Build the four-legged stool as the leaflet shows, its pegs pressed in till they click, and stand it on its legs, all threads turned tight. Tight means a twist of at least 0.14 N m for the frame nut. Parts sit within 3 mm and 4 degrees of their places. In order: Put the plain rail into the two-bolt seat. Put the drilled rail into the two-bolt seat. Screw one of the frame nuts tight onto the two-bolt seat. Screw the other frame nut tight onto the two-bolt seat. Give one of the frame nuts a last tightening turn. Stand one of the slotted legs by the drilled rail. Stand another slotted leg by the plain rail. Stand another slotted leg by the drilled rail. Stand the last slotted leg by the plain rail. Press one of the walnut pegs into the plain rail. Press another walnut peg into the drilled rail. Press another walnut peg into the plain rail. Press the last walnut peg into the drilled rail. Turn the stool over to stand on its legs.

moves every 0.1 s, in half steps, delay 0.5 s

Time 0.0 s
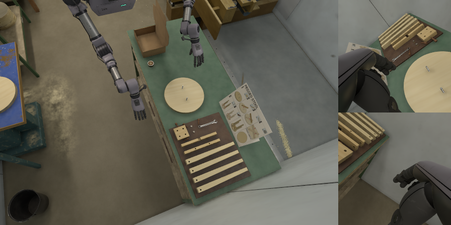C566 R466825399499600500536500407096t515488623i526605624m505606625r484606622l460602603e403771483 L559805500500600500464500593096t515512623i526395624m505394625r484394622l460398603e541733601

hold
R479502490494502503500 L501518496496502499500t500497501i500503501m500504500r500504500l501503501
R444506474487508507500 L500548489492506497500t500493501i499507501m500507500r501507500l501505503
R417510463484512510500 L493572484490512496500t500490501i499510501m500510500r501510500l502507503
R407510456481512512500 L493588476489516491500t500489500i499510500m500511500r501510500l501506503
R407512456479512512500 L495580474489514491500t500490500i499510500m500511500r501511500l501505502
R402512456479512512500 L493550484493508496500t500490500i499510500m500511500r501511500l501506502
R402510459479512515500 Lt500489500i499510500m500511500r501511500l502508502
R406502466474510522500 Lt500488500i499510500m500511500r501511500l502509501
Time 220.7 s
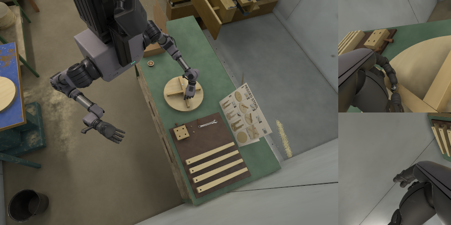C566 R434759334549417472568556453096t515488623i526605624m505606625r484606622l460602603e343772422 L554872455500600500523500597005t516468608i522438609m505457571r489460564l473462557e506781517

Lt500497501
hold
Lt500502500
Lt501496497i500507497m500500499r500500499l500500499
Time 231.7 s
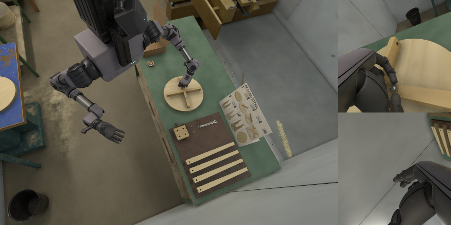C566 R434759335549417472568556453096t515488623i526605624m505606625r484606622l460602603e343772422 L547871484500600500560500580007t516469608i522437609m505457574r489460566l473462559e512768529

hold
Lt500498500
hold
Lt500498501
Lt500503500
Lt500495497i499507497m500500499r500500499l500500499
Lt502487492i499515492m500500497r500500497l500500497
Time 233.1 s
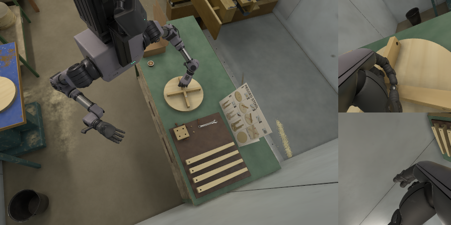C566 R434759334549417472568556453096t515488623i526605624m505606625r484606622l460602603e343772422 L546872484500600500560500580000t515463607i522440608m505457571r489460564l473462557e512769529

L496502499501526501500
L496502499500524500500m500499497r500499498l500499498
L496502499499520501500
L496502499499514501500t502480488r500499498
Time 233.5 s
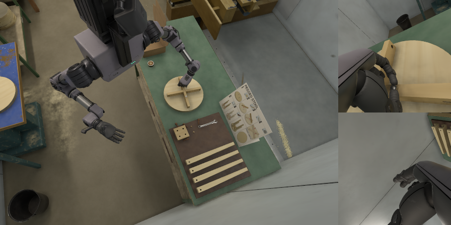C566 R434759335549417472568556453096t515488623i526605624m505606625r484606622l460602603e343772422 L546872484500600500572500570000t516463607i522440609m505457568r489460560l473462555e512771526

hold
hold
L494502500501502501500t501484491i499515491r500499500l500499499
Lt500494498i499505498r500500501l500499500
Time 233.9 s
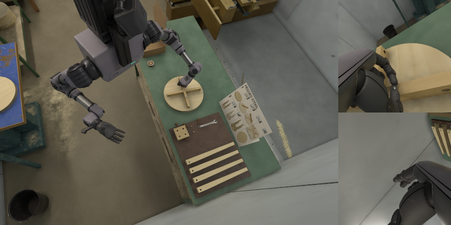C566 R434759335549417472568556453096t515488623i526605624m505606625r484606622l460602603e343772422 L546871484500600501584499554000t517463608i522440609m505456565r488459557l473461552e512774522

Lt501500500i500499500l500500501
L496502499500500500500t500501500r500501500l500501501
Li500498500l500501500
Lt500501499
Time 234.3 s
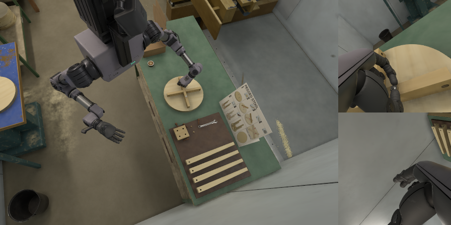C566 R434759335549417472568556453096t515488623i526605624m505606625r484606622l460602603e343772422 L546871483500600500587500549000t517463608i522440609m505456563r488458556l472461551e512775521

Lt500502500i500498500
Li500499500
L500500500
L500492500i500501500
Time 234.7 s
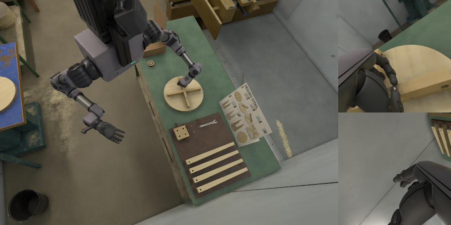C566 R434759335549417472568556453096t515488623i526605624m505606625r484606622l460602603e343772422 L546871484500600500587500549002t517464608i522439609m505456563r488458556l472460552e512775521

L500480500
L501462501t500501500m500500502r500500502l500500501
L501454501t499502500m500501506r500501505l500501504
L500468500i500499500m500502507r500501505l500501505
